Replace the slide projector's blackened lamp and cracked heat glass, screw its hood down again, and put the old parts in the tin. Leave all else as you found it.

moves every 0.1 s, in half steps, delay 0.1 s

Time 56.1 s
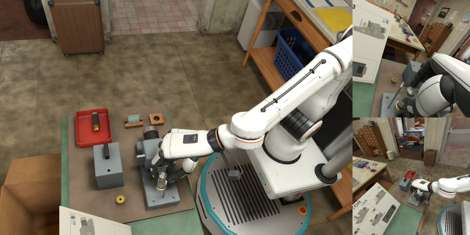C552 R512690339473595486404475516010t522546676i522590678m510564589r485560580l469559573e642603404

R501508503
R501508503
R502508501
hold
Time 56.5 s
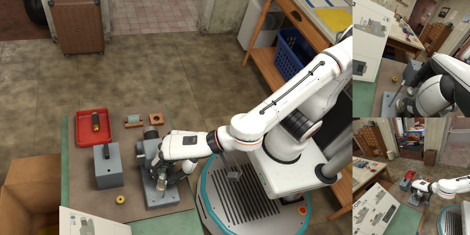C552 R512693339473595486404475516010t522546676i522590678m510564589r485560580l469559573e641603403

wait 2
R499502502t500505499i501495499
R499504502t500499500i500499500
R499502502i500501500
R501500503t500498500i500502500
Rt500498500i500502500
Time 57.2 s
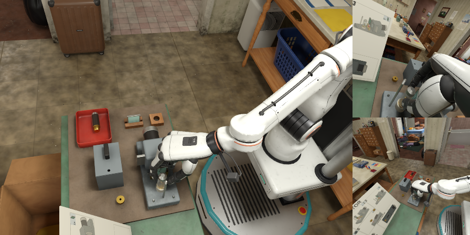C552 R512693339473595486404475516013t522545676i522592678m510564589r485560580l469559573e641603403

R500494500t500497500i500503500
R500484500t500490500i500508500m500497504r500500504l501498503
R499474502500498500500t500485500i500513500m500499505r500498505l501496505
R499474508499492497500t500485500i500513500m500498511r501496506l501498508
